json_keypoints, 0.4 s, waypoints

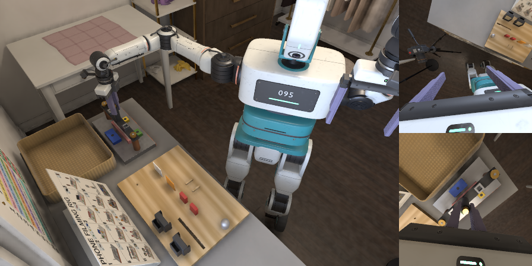R 160 -702 179, 0 0 -100, -99 -11 0, 25. L 325 183 536, 0 0 -100, 0 -100 0, 128. Base. Camera 915 -39 1052, -63 -22 -75, -32 95 -1
{"right": {"points": [160.3, -702.1, 298.7, 182.0, -699.7, 178.6, 137.5, -704.5, 178.8]}, "left": {"points": [324.5, 182.8, 656.1, 324.6, 108.6, 536.2, 324.5, 256.6, 535.9]}, "base": [0.0, 0.0, 0.000]}

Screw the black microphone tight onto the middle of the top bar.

{"right": {"points": [159.8, -702.0, 299.2, 174.0, -715.9, 179.2, 146.6, -688.3, 179.1]}, "left": {"points": [324.7, 183.1, 656.0, 324.9, 108.9, 536.1, 324.7, 256.9, 535.8]}}
